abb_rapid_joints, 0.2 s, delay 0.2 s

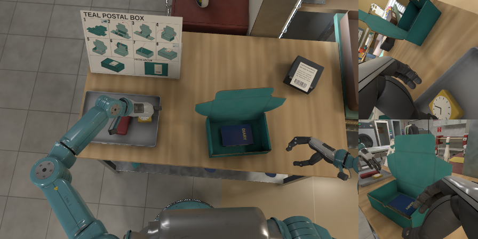R joints -35 53 39 109 117 -67 -17, 309 -370 152, -13 70 -70, 96 26 9, 39, tips 15 20 124, 21 74 125, 4 74 125. L joints 73 41 -82 83 100 -48 -66, 539 153 82, 26 -1 -96, 1 100 0, 65, tips 15 -8 125, 21 -87 126, 4 -87 125. Torso joints 363. Base. Camera 126 60 1249, 31 -3 -95, -8 -100 0
T_ROB_R: MoveAbsJ [-34.9,53.1,38.9,109.4,116.8,-67.3,-17.0], vmax, fine, tool0;
T_ROB_R: g_MoveTo 39.0;
T_ROB_R: Set_thumb [15.1,19.7,124.1];
T_ROB_R: Set_index [21.3,73.5,125.4];
T_ROB_R: Set_middle [4.1,73.8,125.1];
T_ROB_L: MoveAbsJ [72.7,41.5,-81.8,82.7,99.9,-48.4,-65.9], vmax, fine, tool0;
T_ROB_L: g_MoveTo 64.6;
T_ROB_L: Set_thumb [15.0,-7.5,124.7];
T_ROB_L: Set_index [21.3,-86.9,125.7];
T_ROB_L: Set_middle [4.2,-87.3,125.3];
Set_torso [362.7];
Set_base [0.0,0.0,0.0];

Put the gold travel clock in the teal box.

T_ROB_R: g_MoveTo 39.4;
T_ROB_R: Set_thumb [15.0,19.8,124.1];
T_ROB_R: Set_index [21.3,74.2,125.3];
T_ROB_R: Set_middle [4.1,74.2,125.0];
T_ROB_L: MoveAbsJ [72.2,41.7,-81.0,81.0,100.7,-48.8,-68.7], vmax, fine, tool0;
T_ROB_L: g_MoveTo 68.7;
T_ROB_L: Set_thumb [15.0,-4.9,124.7];
T_ROB_L: Set_index [21.3,-88.0,125.6];
T_ROB_L: Set_middle [4.2,-88.5,125.1];
Set_base [-0.1,-0.1,0.0];
